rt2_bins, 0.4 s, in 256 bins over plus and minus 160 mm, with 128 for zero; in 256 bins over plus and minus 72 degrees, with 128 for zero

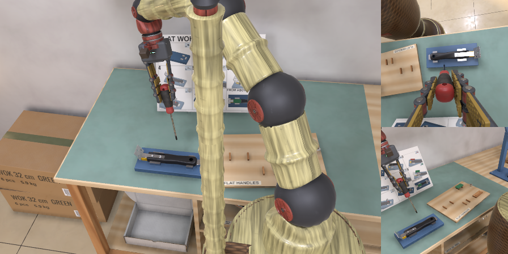R 482 411 243, -30 -18 -94, 3 98 -20, 31. Camera -504 127 1080, 70 15 -70, 15 -99 -6

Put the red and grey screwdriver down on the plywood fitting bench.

0 155 128 105 131 149 180 255
